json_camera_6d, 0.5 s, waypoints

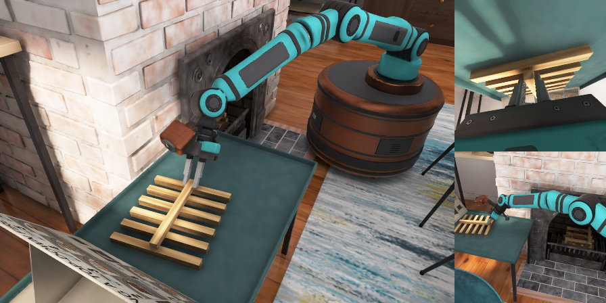R -101 85 889, -22 98 1, 95 21 -23, 19. Base. Camera 1100, 3 -80 -60
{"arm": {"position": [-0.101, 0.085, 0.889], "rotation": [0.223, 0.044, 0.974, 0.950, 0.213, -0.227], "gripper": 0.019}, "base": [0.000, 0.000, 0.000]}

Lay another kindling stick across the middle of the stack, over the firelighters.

{"arm": {"position": [-0.073, 0.009, 0.894], "rotation": [0.362, -0.011, 0.932, 0.890, 0.303, -0.342], "gripper": 0.010}, "base": [0.000, 0.000, 0.000]}
